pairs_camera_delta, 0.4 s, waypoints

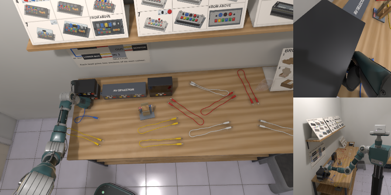R -442 37 1423, -33 20 92, 94 13 31, 2, tips 9 34 105, 19 57 108, 7 45 62, -11 43 56, -22 42 51. Base. Camera 1276, -10 -41 -91

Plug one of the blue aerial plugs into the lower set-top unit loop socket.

position x=+2 y=+0 z=-6 rotation rx=+0.8 ry=-0.1 rz=-0.1 grip=+9 thumb thumb_x=+6 thumb_y=-5 thumb_z=+2 index index_x=-1 index_y=+8 index_z=+0 middle middle_x=+0 middle_y=-2 middle_z=+8 ring ring_x=+0 ring_y=-1 ring_z=+6 little little_x=+0 little_y=-2 little_z=+6 | base forward=+0 left=+1 turn_left=+0.0
